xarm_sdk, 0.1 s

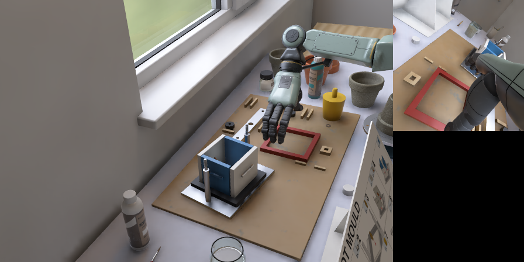R 515 17 818, -7 2 -100, 10 99 1, 115, tips 19 -43 126, 27 155 127, 5 155 128, -17 156 124. Camera 320 1020 1478, 38 -75 -55, -91 -41 -7
arm.set_servo_cartesian([515.1, 17.0, 817.8, 179.1, -4.1, 174.2])
arm.set_gripper_position(850)
arm.move_thumb(19.3, -43.0, 126.2)
arm.move_index(27.4, 154.8, 126.8)
arm.move_middle(5.0, 154.6, 128.2)
arm.move_ring(-16.5, 155.6, 123.7)

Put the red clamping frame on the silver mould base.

arm.set_servo_cartesian([515.2, 17.0, 803.7, 179.2, -4.1, 174.2])
arm.move_thumb(19.3, -34.0, 135.2)
arm.move_index(27.4, 144.8, 135.8)
arm.move_middle(5.0, 144.6, 137.2)
arm.move_ring(-16.5, 145.6, 132.7)
